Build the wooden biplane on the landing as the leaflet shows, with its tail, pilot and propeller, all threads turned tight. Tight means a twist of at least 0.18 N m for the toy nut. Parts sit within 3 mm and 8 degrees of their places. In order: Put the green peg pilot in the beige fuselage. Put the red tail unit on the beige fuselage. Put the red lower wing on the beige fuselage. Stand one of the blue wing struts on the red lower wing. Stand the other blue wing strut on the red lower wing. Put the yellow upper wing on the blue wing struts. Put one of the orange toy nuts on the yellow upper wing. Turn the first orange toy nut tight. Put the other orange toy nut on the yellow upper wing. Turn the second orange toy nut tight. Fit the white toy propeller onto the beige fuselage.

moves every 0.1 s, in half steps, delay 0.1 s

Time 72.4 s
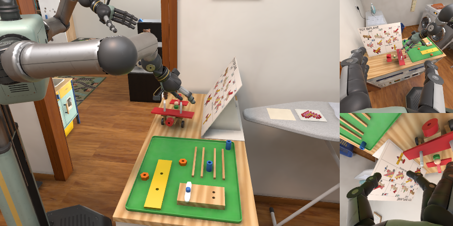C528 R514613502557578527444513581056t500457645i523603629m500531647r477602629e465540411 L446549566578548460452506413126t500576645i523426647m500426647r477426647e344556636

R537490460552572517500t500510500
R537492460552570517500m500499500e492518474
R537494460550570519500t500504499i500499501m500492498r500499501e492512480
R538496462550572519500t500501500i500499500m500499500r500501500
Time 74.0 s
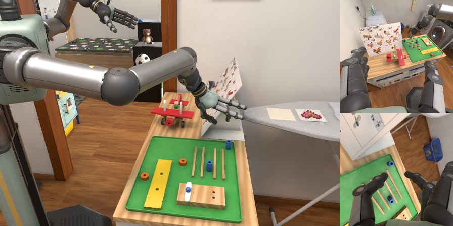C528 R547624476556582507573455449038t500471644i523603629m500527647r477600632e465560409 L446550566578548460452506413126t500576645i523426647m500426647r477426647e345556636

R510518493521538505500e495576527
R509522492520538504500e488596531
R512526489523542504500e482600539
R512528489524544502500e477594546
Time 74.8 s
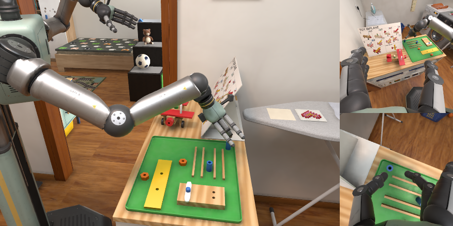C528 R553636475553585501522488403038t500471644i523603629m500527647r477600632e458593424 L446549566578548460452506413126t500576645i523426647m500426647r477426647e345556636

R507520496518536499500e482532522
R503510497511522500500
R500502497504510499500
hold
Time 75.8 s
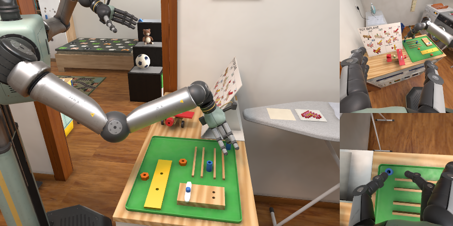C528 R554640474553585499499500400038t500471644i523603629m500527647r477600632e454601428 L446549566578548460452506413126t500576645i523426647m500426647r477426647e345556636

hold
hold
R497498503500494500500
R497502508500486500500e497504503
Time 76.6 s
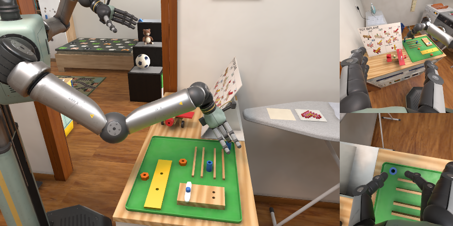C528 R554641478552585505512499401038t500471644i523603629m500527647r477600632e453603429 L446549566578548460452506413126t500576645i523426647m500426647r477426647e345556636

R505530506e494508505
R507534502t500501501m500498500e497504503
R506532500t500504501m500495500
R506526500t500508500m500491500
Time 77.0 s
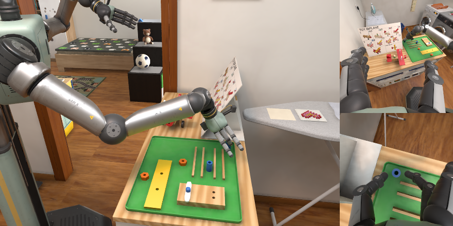C528 R556648480552585509520498402037t500471645i523603629m500526647r477600632e451605430 L446549566578548460452506413126t500576645i523426647m500426647r477426647e345556636

R503512500t500510500m500489500
Rt500505500m500495500
R497498497t500505500m500495500
Rt500501500m500498500
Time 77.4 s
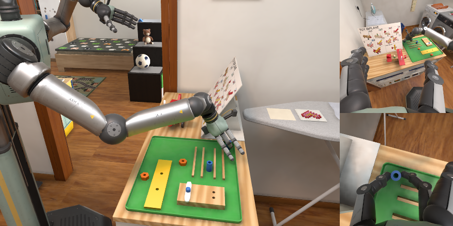C528 R557651480552585509519498402020t500479645i523603629m500517647r477600632e451605431 L446549566578548460452506413126t500576645i523426647m500426647r477426647e345556636

Rt500506498i500499501m500490496r500502498
Rt500512496i500496504m500481492r500499501
Rt500516493i500492506m500476488r500495504
Ri500493506m500478490r500494505
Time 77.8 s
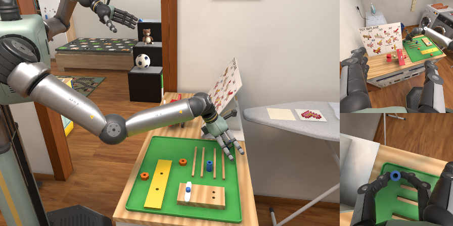C528 R557651480552585509519498402016t500481645i523602630m500514646r477599633e451605430 L446549566578548460452506413126t500576645i523426647m500426647r477426647e345556636

Rt500516494i500494505m500478490r500493505
Ri500493505
Rr500496503
Rm500477489r500495503
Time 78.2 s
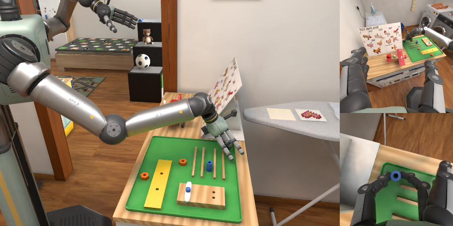C528 R557651480552585509519498402015t500482644i523593637m500514646r477591638e451605430 L446549566578548460452506413126t500576645i523426647m500426647r477426647e345556636

Ri500495503
Ri500495503r500498501
Ri500495503r500497501
Ri500496502r500497502
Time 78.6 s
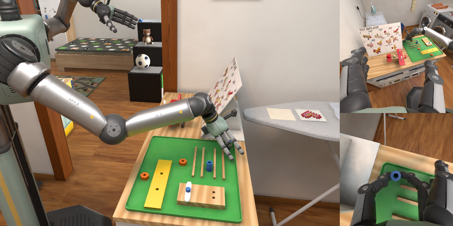C528 R557651480552585509519498402015t500482644i523587641m500514646r477586641e451605430 L446549566578548460452506413126t500576645i523426647m500426647r477426647e345556636

R499496499r500496502
Ri500498501r500496502e509486495
Ri500497501r500498501e515478489
R499488496r500498501
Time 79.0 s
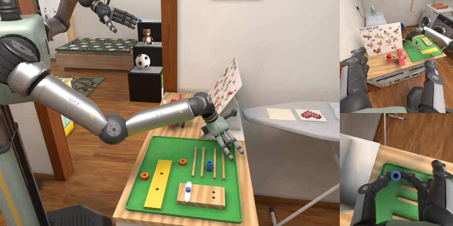C528 R557651480552585509519498402015t500482644i523583643m500514646r477582643e452604430 L446549566578548460452506413126t500576645i523426647m500426647r477426647e345556636

R497468497e510484499
R496448501500492500500i500497501
R494432500497480500500
R486420502493468498500
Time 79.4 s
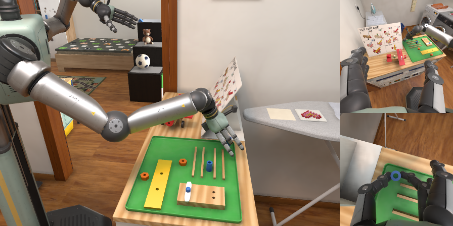C528 R557645480552585509522498402015t500482644i523579644m500514646r477581644e454600428 L446549566578548460452506413126t500576645i523426647m500426647r477426647e344555636

R473410509488456492500
R460410515483454488500e512480495
R451422518483460488500
R448428521484462485500e514472479
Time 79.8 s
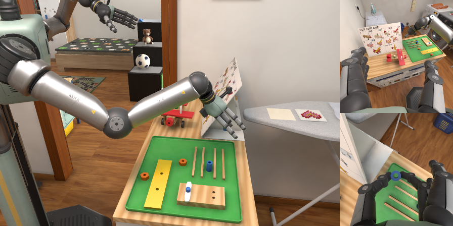C528 R552627482553583517548487413015t500482644i523578645m500514646r477581644e456597427 L446549566578548460452506413126t500576645i523426647m500426647r477426647e344555636

R447438528485464487500e525438444
R441444530485464490500e531410430
R435454530483464494500e526408440
R425456540483458497500e523406460
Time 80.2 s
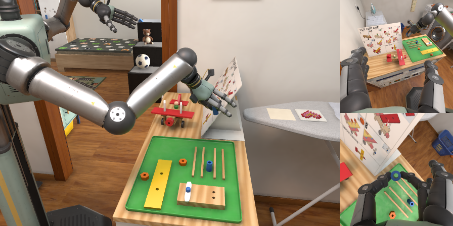C528 R540613488557579522567471432015t500482644i523578645m500514646r477581644e460586417 L446549566578548460452506413126t500576645i523426647m500426647r477426647e344556636

R416458548484450501500e519406474
R415464552487444509500e516416488
R420474558491442517500e515424505
R436490560496442523500e514440517
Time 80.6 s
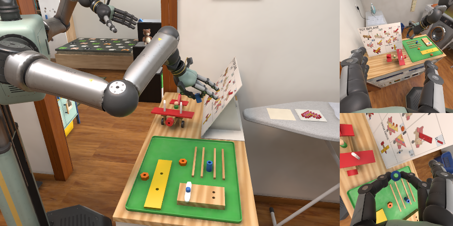C528 R523605498547583531586465463015t500482644i523578645m500514646r477581644e464567410 L446549566578548460452506413126t500576645i523426647m500426647r477426647e345556636

R451504559500442527500e513450529
R472520556506444530500e513452537
R491532552509446530500e514456556
R507536540510452526500e514464568
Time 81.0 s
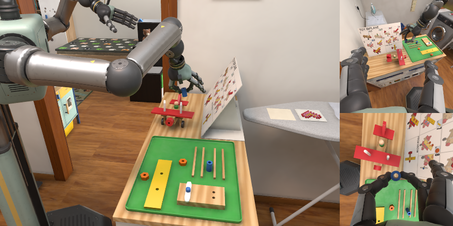C528 R512606510515589543598482503015t500482644i523578645m500514646r477581644e467555416 L446549566578548460452506413126t500576645i523426647m500426647r477426647e344555636

R515532527510462523500e513472578
R515526513509472516500e506478571
R511518506508480512500e506482560
hold
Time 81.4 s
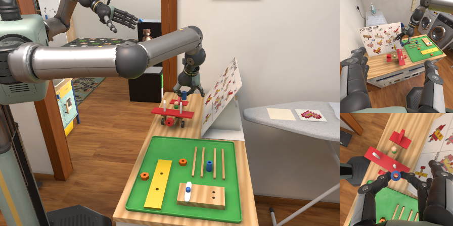C528 R514614517486586548595498531015t500482644i523578645m500514646r477581644e469548430 L446550567578548460452506413126t500576645i523426647m500426647r477426647e345556636

hold
hold
R497500497
hold
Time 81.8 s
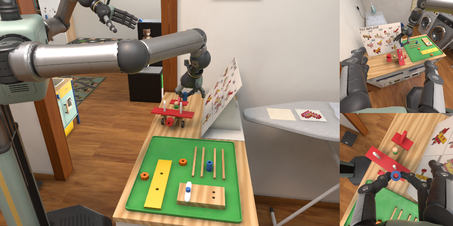C528 R515615517482585549594500535015t500482644i523578645m500514646r477581644e469547434 L445549566578548460452506413126t500576645i523426647m500426647r477426647e345556636

R496500501
R488502511500500497500
R482506519
R481508523500500497500
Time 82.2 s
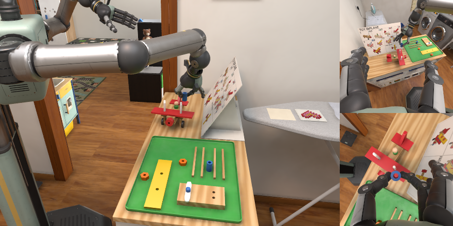C528 R514615519482585549594499535015t500482644i523578645m500514646r477581644e470547434 L446550567578548460452506413126t500576645i523426647m500426647r477426647e345556636

R482510522
R487512512499500499500
R494514503
R499508499
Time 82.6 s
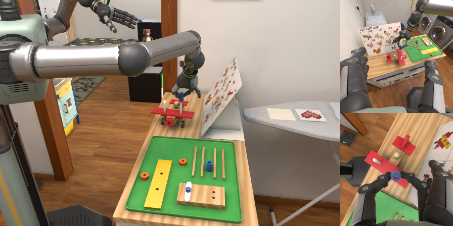C528 R511618523483586549594498535015t500482644i523578645m500514646r477581644e470549435 L446550567578548460452506413126t500576645i523426647m500426647r477426647e345556636

hold
hold
hold
hold
R496498498501500499500
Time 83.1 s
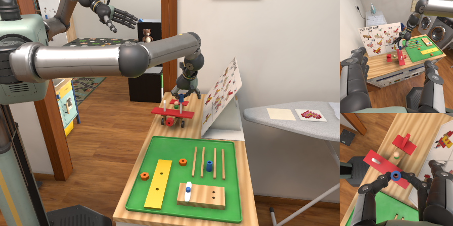C528 R511619524483586548594498535015t500482644i523578645m500514646r477581644e470550435 L446549566578548460452506413126t500576645i523426647m500426647r477426647e345556636

R497502497
R497506497
R497508497
R497510497
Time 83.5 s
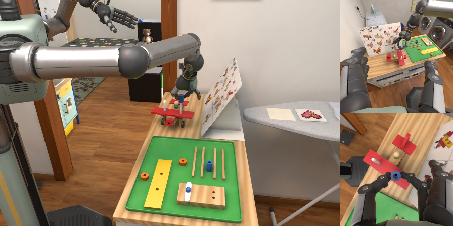C528 R511620524484586549594498535015t500482644i523578645m500514646r477581644e470551434 L446549566578548460452506413126t500576645i523426647m500426647r477426647e345556636

R497510497
R497510497
R499510499
R500510497
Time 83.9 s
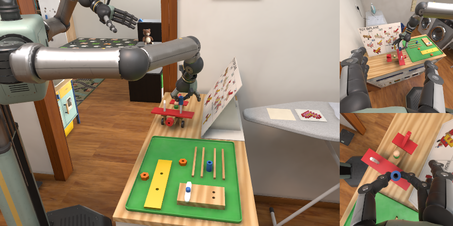C528 R511623524484586549594498535015t500482644i523578645m500514646r477581644e470552434 L446549567578548460452506413126t500576645i523426647m500426647r477426647e345556636

R499508496
R497504497
hold
hold
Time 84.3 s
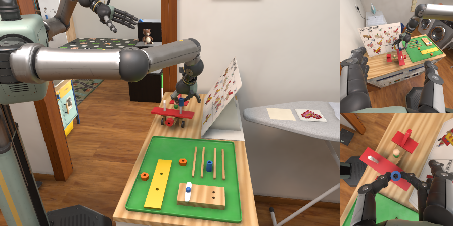C528 R511624524484586549594498535015t500482644i523578645m500514646r477581644e470553435 L446549566578548460452506413126t500576645i523426647m500426647r477426647e345556636

R497512497
R497526497
R497532497
R499530499
